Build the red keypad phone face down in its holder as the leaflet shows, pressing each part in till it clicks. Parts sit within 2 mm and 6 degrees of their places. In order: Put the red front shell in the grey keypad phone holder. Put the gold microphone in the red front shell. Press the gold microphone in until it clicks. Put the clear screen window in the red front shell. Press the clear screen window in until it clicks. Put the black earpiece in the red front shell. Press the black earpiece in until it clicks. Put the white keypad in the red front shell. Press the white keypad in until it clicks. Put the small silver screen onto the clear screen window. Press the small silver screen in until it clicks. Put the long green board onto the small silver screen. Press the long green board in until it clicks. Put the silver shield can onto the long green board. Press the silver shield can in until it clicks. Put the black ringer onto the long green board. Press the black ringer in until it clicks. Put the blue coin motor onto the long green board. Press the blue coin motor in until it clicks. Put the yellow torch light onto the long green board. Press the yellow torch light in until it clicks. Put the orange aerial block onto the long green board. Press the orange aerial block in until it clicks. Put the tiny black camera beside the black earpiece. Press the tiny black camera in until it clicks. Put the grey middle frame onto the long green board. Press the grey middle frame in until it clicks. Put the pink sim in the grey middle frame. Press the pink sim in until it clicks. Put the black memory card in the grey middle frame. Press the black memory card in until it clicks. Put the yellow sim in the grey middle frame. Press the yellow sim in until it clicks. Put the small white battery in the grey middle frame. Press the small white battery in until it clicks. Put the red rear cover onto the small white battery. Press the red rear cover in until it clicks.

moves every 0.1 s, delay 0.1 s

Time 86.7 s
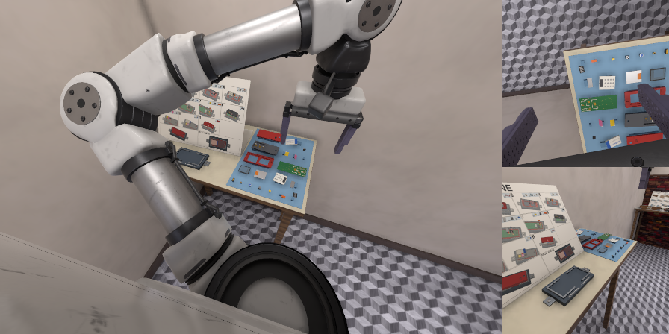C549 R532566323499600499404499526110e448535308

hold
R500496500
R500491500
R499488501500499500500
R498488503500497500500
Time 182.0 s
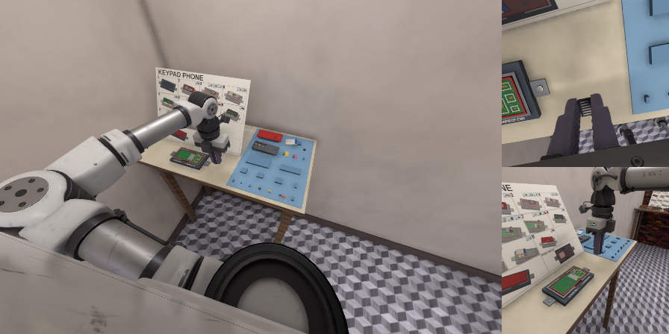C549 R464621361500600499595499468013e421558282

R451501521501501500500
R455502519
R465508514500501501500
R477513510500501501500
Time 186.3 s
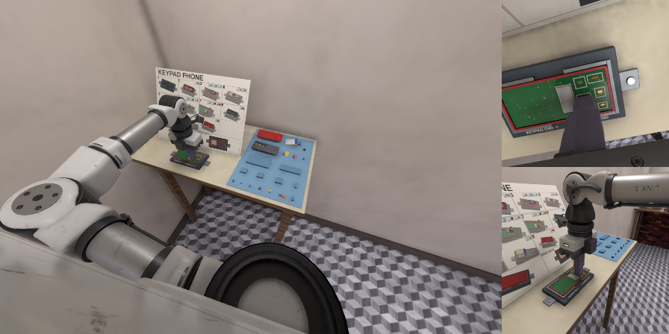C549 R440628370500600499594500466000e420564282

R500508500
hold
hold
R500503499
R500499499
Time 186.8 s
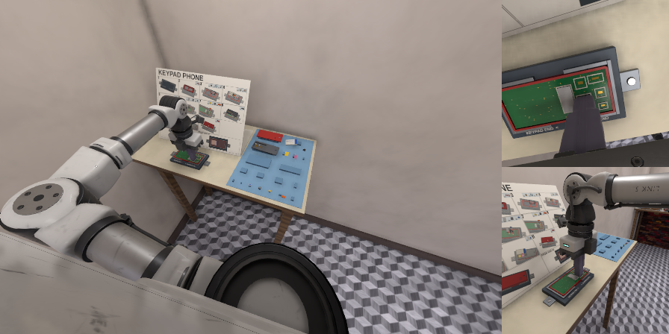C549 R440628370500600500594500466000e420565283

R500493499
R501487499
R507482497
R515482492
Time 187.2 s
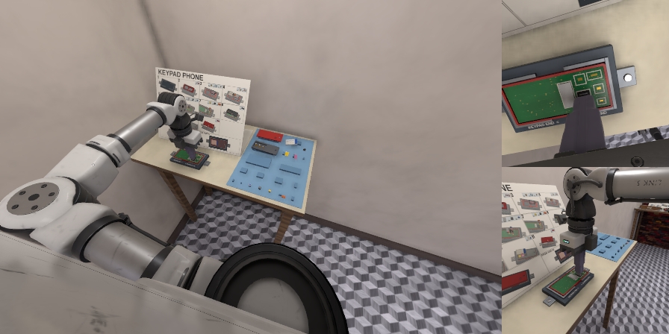C549 R440625370500600499594500466000e420563282

R528487485e498494492
R539494479500500500518
R548499475
R550500474
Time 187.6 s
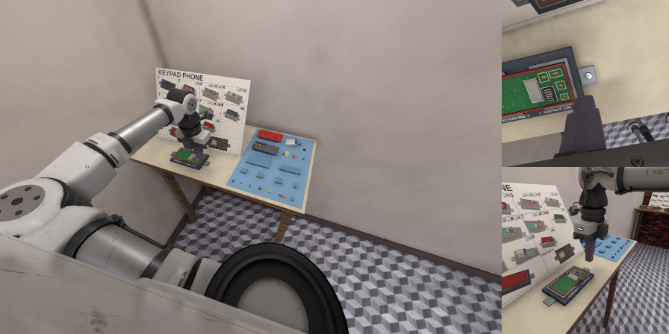C549 R452621363500600500594500466000e420560280

R551500473
R551500473
R551500473
R551501473
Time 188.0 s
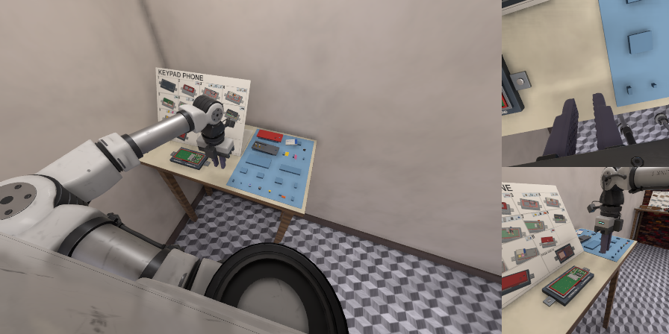C549 R473621352499600500594501466018e420558279

R549501474
R546501476
R538504480
R529507485
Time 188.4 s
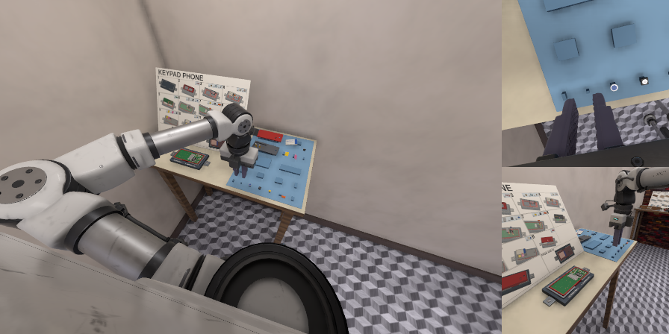C549 R492621342499600500594501466018e423555284

R517510491
R508510496
hold
R500502500
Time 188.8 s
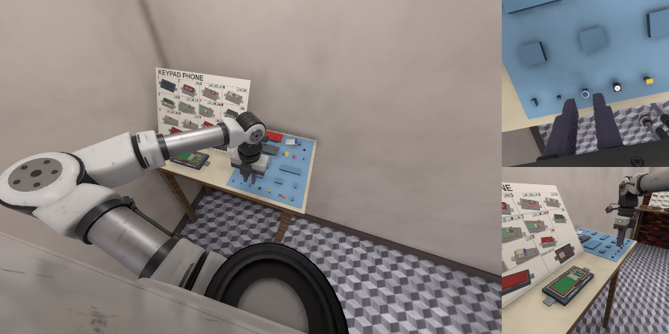C549 R498625339499600500594500466018e425555288

hold
hold
R500504500
R500508500
R500512500
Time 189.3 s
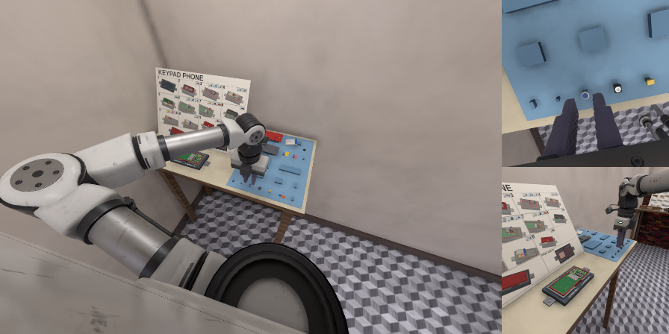C549 R498626339499600500594500466018e425555288

R500513500
R500511500
R500507500
R500503500
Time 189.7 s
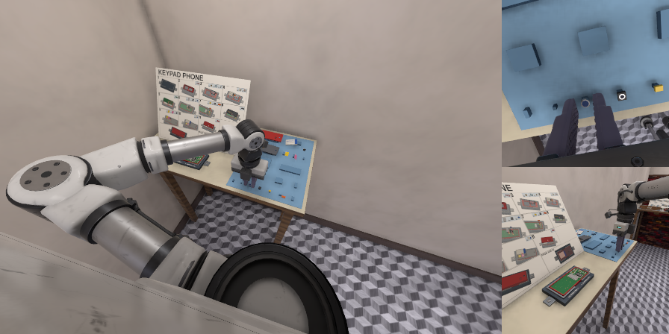C549 R498630339500600500594500466018e424558289

hold
hold
R500500500500500500491
hold
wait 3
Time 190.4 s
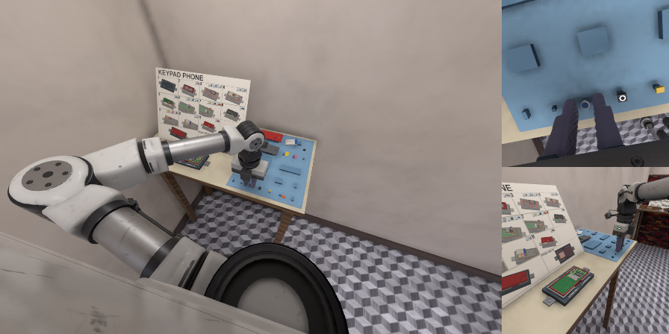C549 R498631339500600500594500466013e424558289

hold
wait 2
R500495500
R499490501
R495482503
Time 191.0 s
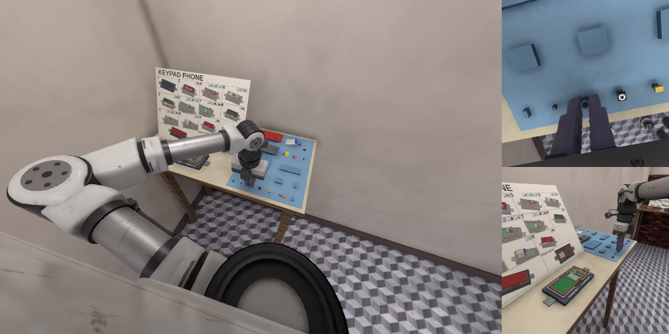C549 R498630339500600500594500466009e424558289

R490478506
R479480514e496497489
R467486521e495501488
R459493527e494506489
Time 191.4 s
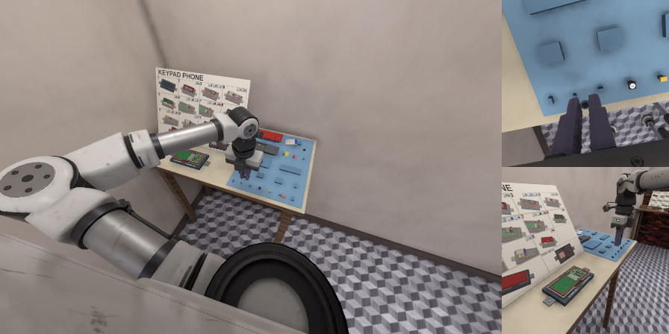C549 R492622343500600500594500466009e424555286

R456498528
R455501529
R455500529
R455499529
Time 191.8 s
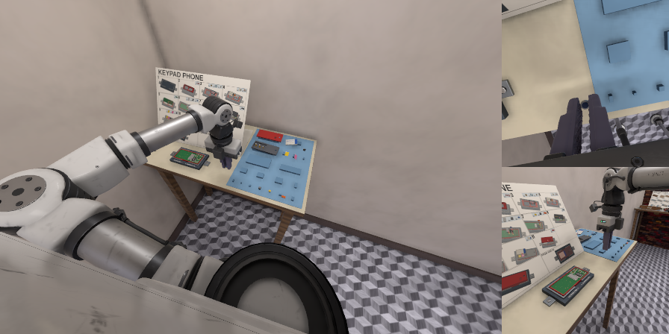C549 R475621354500600499594500466009e421557282

R455500529
R455501529
R456501529
R459501527
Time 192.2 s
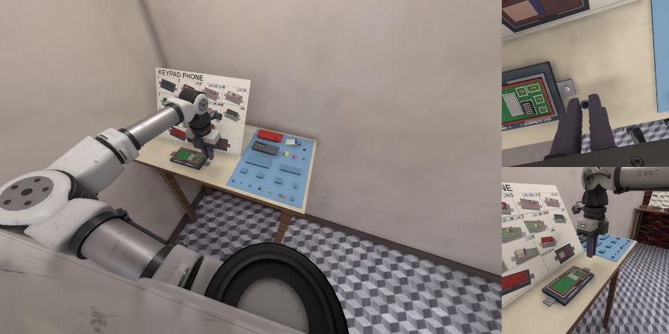C549 R456621366500600499594499466009e421559283

R464503524
R473509518
R482514512
R492515506
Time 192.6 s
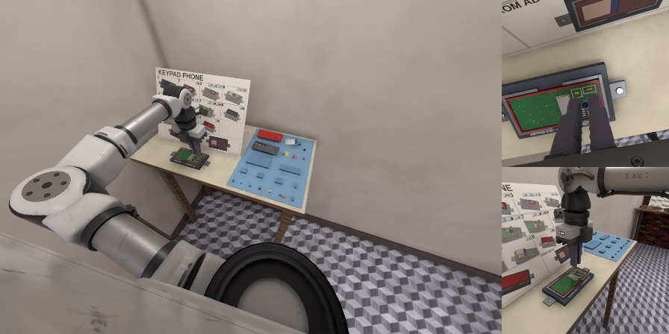C549 R443623375501600499594499466009e423562287

R497511502
R500506500
hold
hold
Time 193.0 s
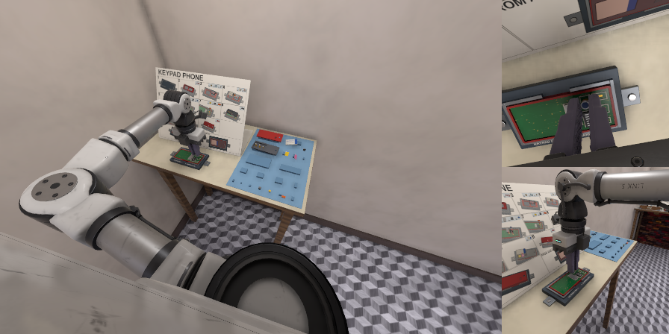C549 R442627375500600499594500466009e423564288

hold
R500501501
R500503501
R500504500
hold
R500501500
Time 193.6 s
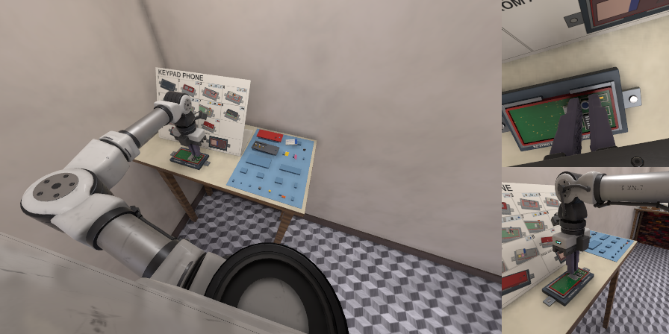C549 R442628376500600499594500466009e423565288

hold
hold
R500500500500500500504
hold
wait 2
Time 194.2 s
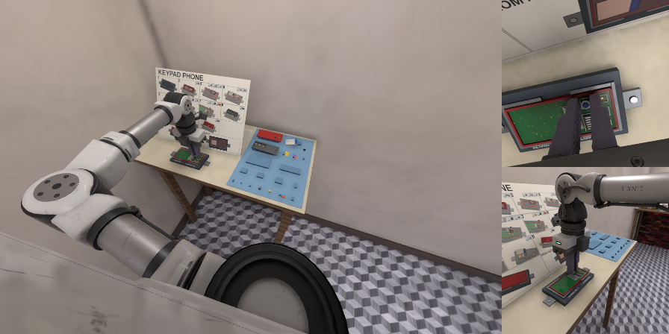C549 R442628376500600499594500466013e423565288

R500499500
R500495500
R500494500
hold
hold
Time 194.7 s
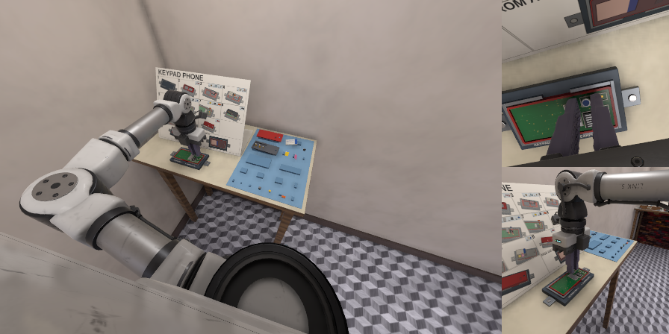C549 R442627376500600499594500466013e423564288

R500500500500500500487
hold
hold
hold
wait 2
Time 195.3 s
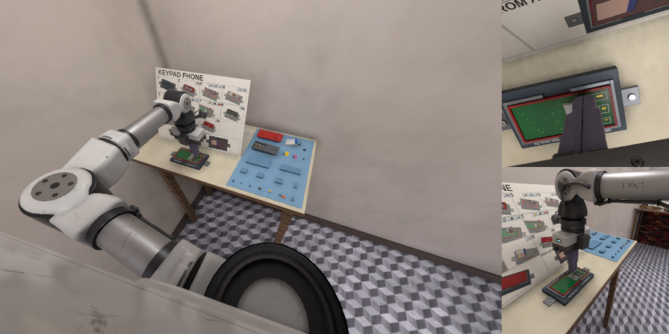C549 R442627376500600499594500466000e423564288

hold
R500502500
R500505500
R500507500
R500507500
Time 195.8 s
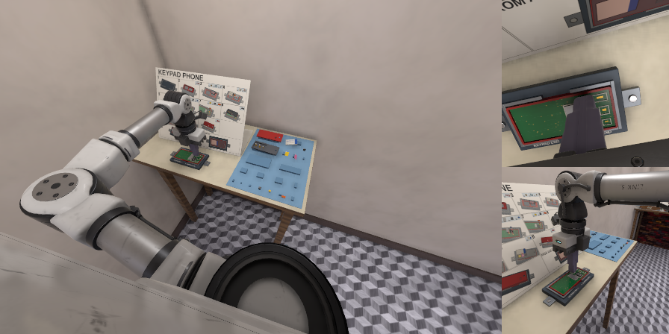C549 R442628376500600499594500466000e423565288

R500506500
R500508500
hold
hold
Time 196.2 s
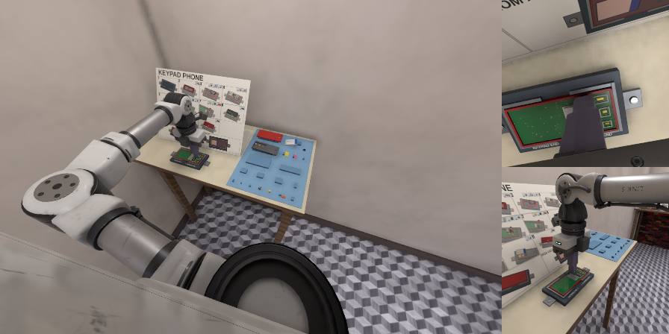C549 R442629376500600500594500466000e423565288

R500503500
R500499500
R500493499
R501488499
R505483497500498500500
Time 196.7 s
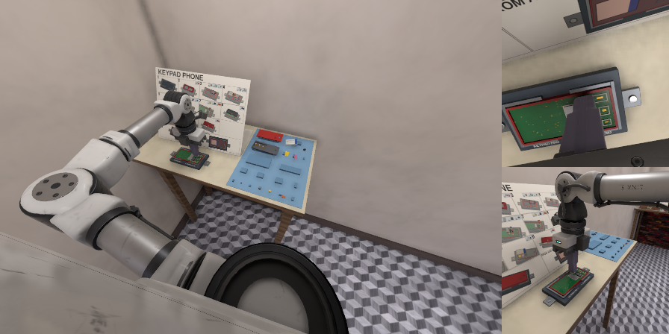C549 R442627375500600499594500466000e423564288

R510482495500495500500
R516486490500490500500
R523493486500486500514
R529498484500483499500
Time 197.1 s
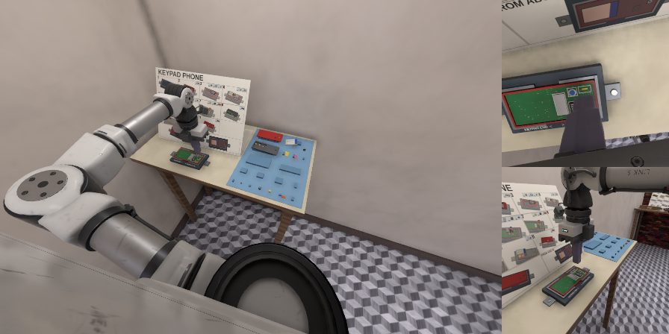C549 R447621373500600500597500475000e423561286

R532500483500481499500
R532500481500480500500
R532500481500480500500
R532500481499481500500
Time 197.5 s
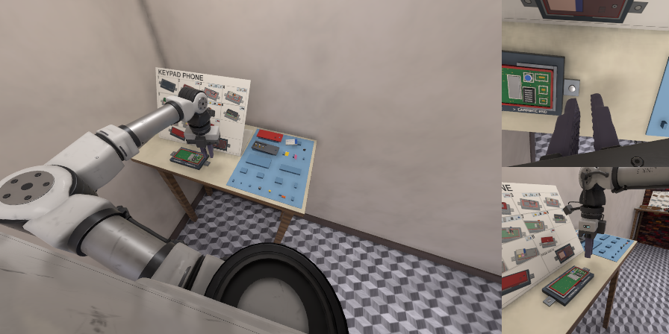C549 R459621365500600500600500501014e422558284

R532500482499481499500e501496500
R533500482500481499500
R532500481500480500500
R532500481500480500500
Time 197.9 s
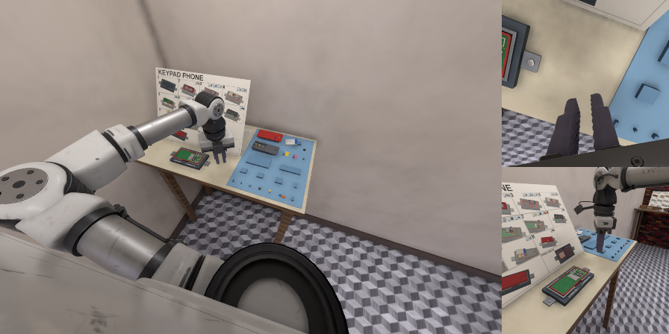C549 R472621358500600500596500528014e423555283

R532501481500481500500
R533501482500481499500
R533500481500481499500
R532500482500480499500
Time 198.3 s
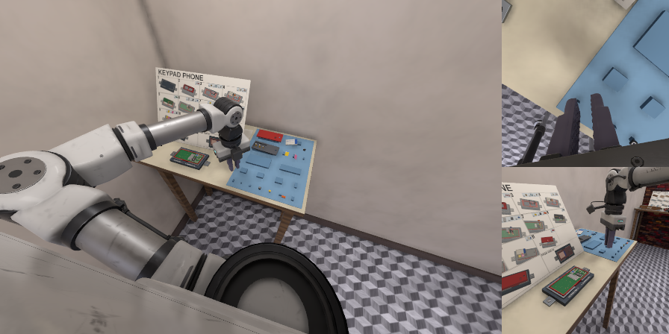C549 R485621351500600500585500553014e424551284

R532500481499480500500
R532500482499480500500e507497513
R533500481500481500500e505507515
R532500481500481499500e506509516
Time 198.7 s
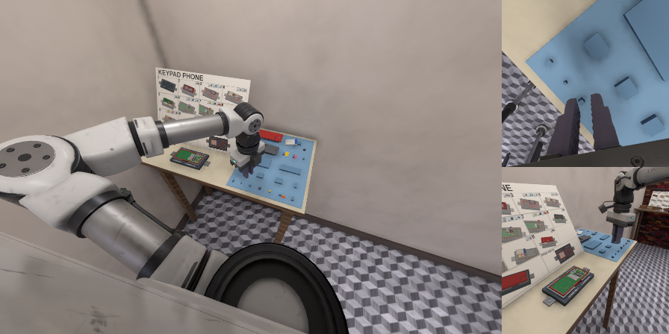C549 R498621343499600500567501574014e427547288

R532500482500481499500
R530500483500482500500
R528501484500484500500
R522504487499486499500
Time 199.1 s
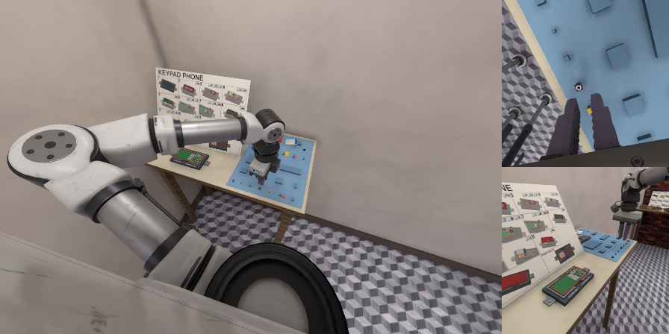C549 R511621336499600500546500589014e431547295

R517507490499489499500
R510509495
R504509498500498500500
R501506499
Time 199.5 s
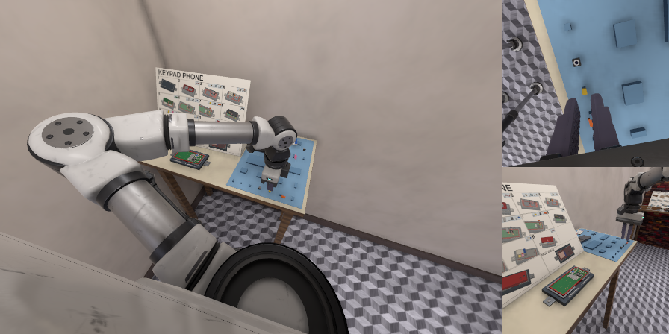C549 R517624332500600499535501594014e435546299

hold
hold
hold
R499504500500499500500
R499508500
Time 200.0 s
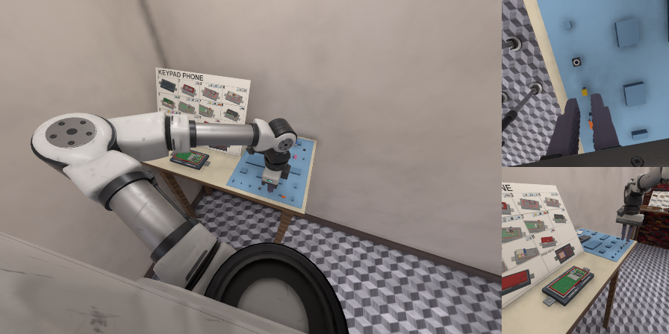C549 R517625332500600500534500594014e435546300

R500512500
R500513500
R500511500
R500507500
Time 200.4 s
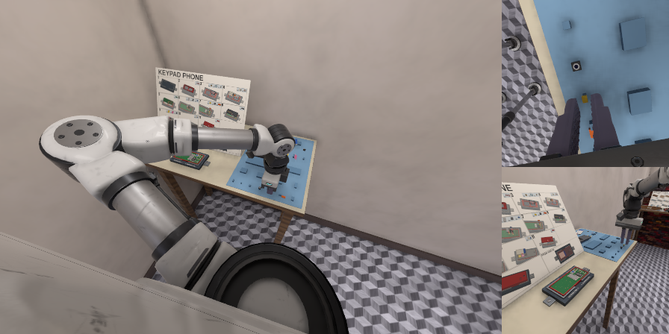C549 R517629332500600499534501594014e435548301

R500503501501499499500
hold
R500500500500500500500
hold
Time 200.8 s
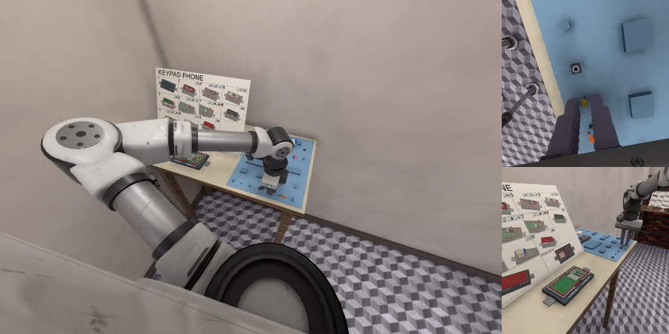C549 R517631332500600500533500594014e435549301

R500500500500500500493
hold
hold
hold
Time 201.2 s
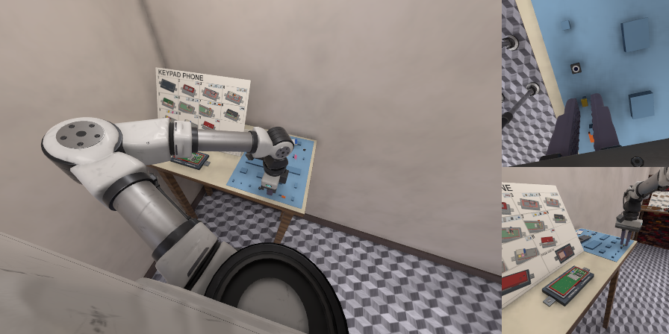C549 R517631332500600500533500594014e435549301

hold
hold
hold
hold
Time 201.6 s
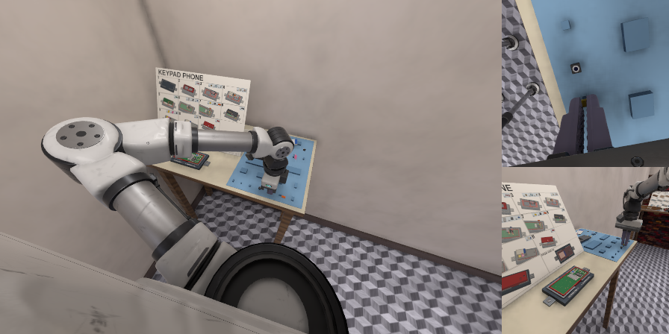C549 R517631332500600500533500594006e435549301

R500495500
R499489500
R495482502
R488478505
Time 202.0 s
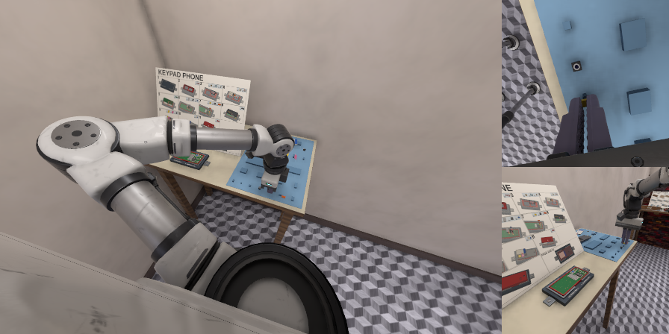C549 R516628332500600500533500594006e435548300

R476480512
R464487517e484503475
R455494521e482508473
R452498522e483509474
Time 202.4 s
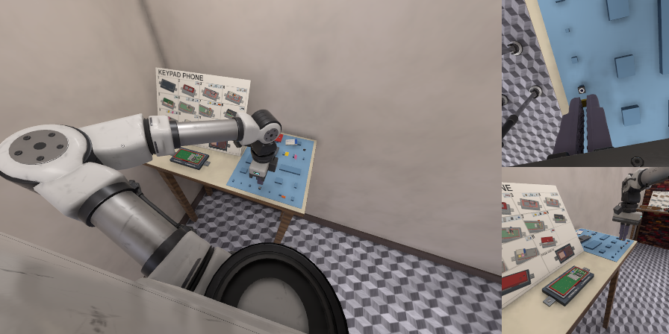C549 R505621338500600500533500594006e430546293

R451499523e486508477
R450500523500501501500e489508481
R450501523
R450500524
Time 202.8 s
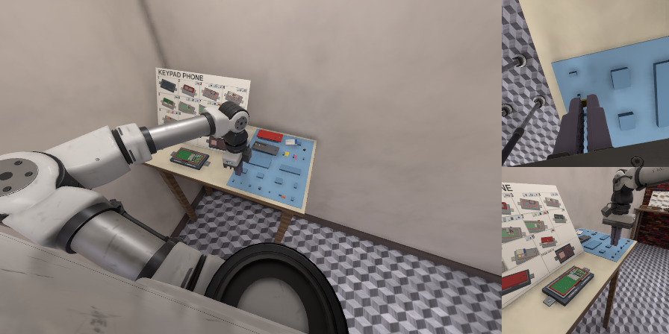C549 R486621347501600500534500594006e424550283

R451500524
R451500524
R451500523
R451500523
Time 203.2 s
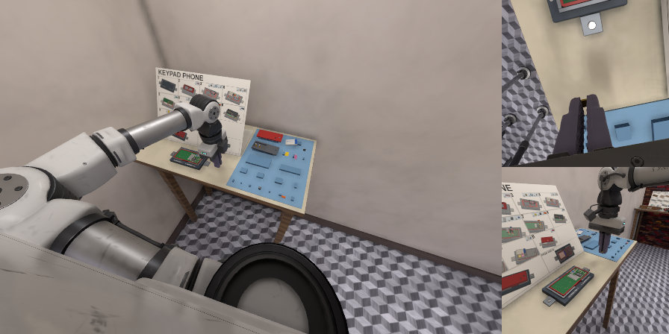C549 R466621356501600499534500594006e422552278

R454500521
R459502520
R468507515
R478513511
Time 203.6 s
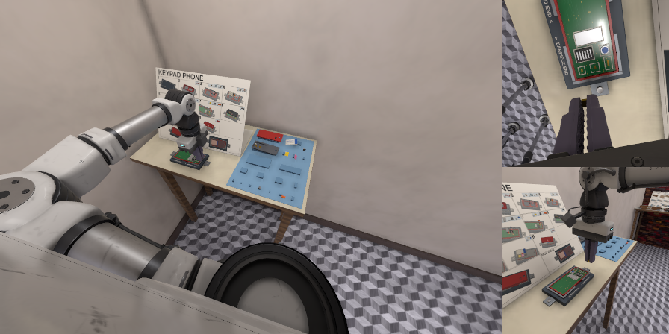C549 R448621365501600499534500594006e421555278

R489513505
R496510502
R500506500
hold
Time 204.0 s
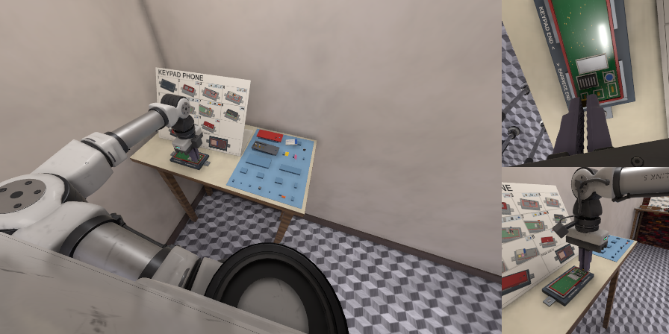C549 R444626367501600500534500594006e421558280

hold
hold
R500501500
R500503500500501501500
R500505500
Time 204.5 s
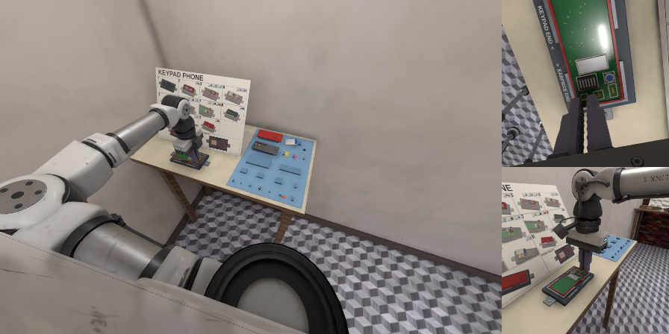C549 R444627367500600500534500594006e421558280

R500506500
R500505500
R500504500
hold
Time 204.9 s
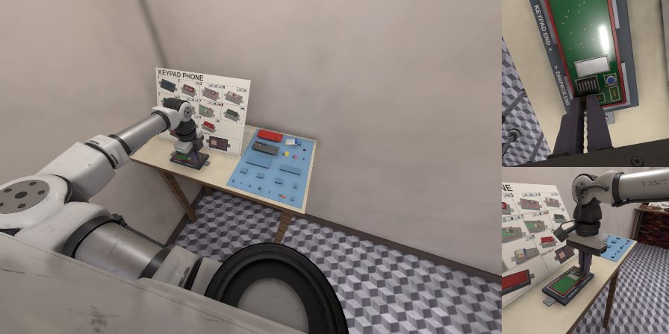C549 R444629367500600500535500594006e420559280

hold
hold
R500500500500500500507
hold
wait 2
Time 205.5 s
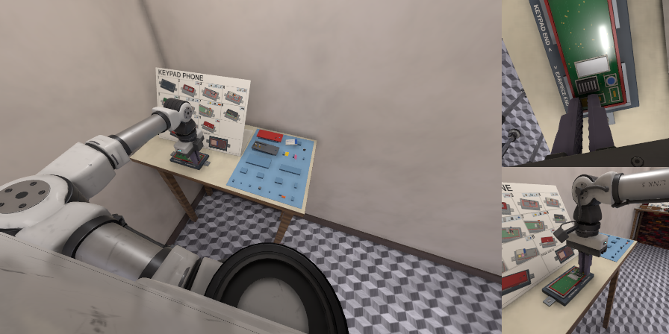C549 R444629367500600500535500594013e420559280

R500498500
R500494500
R500493500
R499495499
